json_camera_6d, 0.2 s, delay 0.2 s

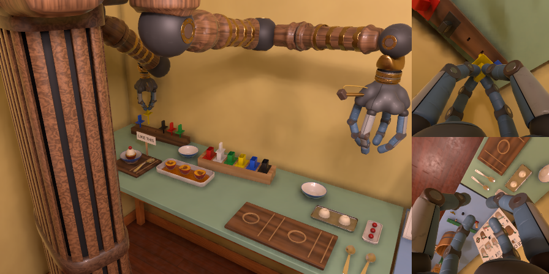R 465 19 961, -1 90 43, 72 -30 63, 55, tips 0 -37 179, 27 0 179, 0 37 179, -27 0 179. L -344 -176 2011, -1 90 44, -48 38 -79, 17, tips 0 16 178, 13 0 178, 0 -20 178, -12 -1 178. Base. Camera 898, 1 -90 -43
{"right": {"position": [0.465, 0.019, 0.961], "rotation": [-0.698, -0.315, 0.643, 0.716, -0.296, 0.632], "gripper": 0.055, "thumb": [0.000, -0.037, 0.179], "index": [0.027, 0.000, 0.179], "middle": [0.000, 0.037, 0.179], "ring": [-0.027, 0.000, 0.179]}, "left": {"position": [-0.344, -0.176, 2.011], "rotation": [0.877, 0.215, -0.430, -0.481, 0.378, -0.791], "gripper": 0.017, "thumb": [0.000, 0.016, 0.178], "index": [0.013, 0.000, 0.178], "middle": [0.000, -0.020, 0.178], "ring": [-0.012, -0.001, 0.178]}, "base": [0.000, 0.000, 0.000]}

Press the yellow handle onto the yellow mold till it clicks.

{"right": {"position": [0.465, 0.019, 0.960], "rotation": [-0.698, -0.316, 0.643, 0.716, -0.296, 0.632], "gripper": 0.055, "thumb": [0.000, -0.037, 0.179], "index": [0.027, 0.000, 0.179], "middle": [0.000, 0.037, 0.179], "ring": [-0.028, 0.000, 0.179]}, "left": {"position": [-0.286, -0.208, 1.944], "rotation": [0.877, 0.214, -0.431, -0.481, 0.372, -0.794], "gripper": 0.002, "thumb": [0.000, -0.016, 0.154], "index": [-0.033, 0.001, 0.137], "middle": [0.000, 0.025, 0.142], "ring": [0.032, 0.001, 0.138]}, "base": [0.000, 0.000, 0.000]}
